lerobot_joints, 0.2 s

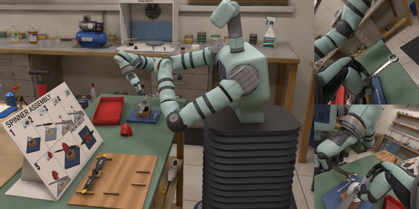R joints 78 33 -40 70 150 -123 6, 503 -63 128, -40 -6 -91, -15 99 0, 12, tips 15 22 91, 15 57 91, 5 36 62. L joints 64 17 -37 113 98 -112 37, 397 -80 108, 0 0 -100, -12 99 0, 4, tips 14 -26 91, 15 -47 92, 5 -37 53. Torso joints 200. Base. Camera 416 1499 683, 1 -93 -36, -100 -1 -1
{"right_j1.pos": 77.9, "right_j2.pos": 32.7, "right_j3.pos": -39.7, "right_j4.pos": 69.9, "right_j5.pos": 150.2, "right_j6.pos": -123.4, "right_j7.pos": 5.9, "right_grip.pos": 14, "right_thumb_x.pos": 14.6, "right_thumb_y.pos": 22.3, "right_thumb_z.pos": 90.5, "right_index_x.pos": 14.8, "right_index_y.pos": 56.6, "right_index_z.pos": 91.4, "right_middle_x.pos": 5.3, "right_middle_y.pos": 36.5, "right_middle_z.pos": 62.4, "left_j1.pos": 63.5, "left_j2.pos": 16.8, "left_j3.pos": -36.9, "left_j4.pos": 113.0, "left_j5.pos": 97.9, "left_j6.pos": -111.6, "left_j7.pos": 36.7, "left_grip.pos": 5, "left_thumb_x.pos": 14.0, "left_thumb_y.pos": -25.6, "left_thumb_z.pos": 91.2, "left_index_x.pos": 15.3, "left_index_y.pos": -46.9, "left_index_z.pos": 92.4, "left_middle_x.pos": 5.4, "left_middle_y.pos": -37.0, "left_middle_z.pos": 53.5, "t1.pos": 199.8, "forward.pos": 0.0, "left.pos": 0.0, "turn_left.pos": 0.0}

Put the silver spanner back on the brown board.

{"right_j1.pos": 77.8, "right_j2.pos": 32.7, "right_j3.pos": -39.7, "right_j4.pos": 69.9, "right_j5.pos": 150.2, "right_j6.pos": -123.4, "right_j7.pos": 5.9, "right_grip.pos": 15, "right_thumb_x.pos": 14.5, "right_thumb_y.pos": 22.1, "right_thumb_z.pos": 90.6, "right_index_x.pos": 14.8, "right_index_y.pos": 56.7, "right_index_z.pos": 91.5, "right_middle_x.pos": 5.3, "right_middle_y.pos": 36.4, "right_middle_z.pos": 62.4, "left_j1.pos": 63.4, "left_j2.pos": 17.2, "left_j3.pos": -36.7, "left_j4.pos": 113.3, "left_j5.pos": 98.0, "left_j6.pos": -111.6, "left_j7.pos": 37.1, "left_grip.pos": 1, "left_thumb_x.pos": 15.1, "left_thumb_y.pos": -34.6, "left_thumb_z.pos": 86.9, "left_index_x.pos": 17.3, "left_index_y.pos": -39.4, "left_index_z.pos": 88.1, "left_middle_x.pos": 5.3, "left_middle_y.pos": -37.0, "left_middle_z.pos": 53.4, "t1.pos": 199.8, "forward.pos": 0.1, "left.pos": 0.0, "turn_left.pos": 0.0}
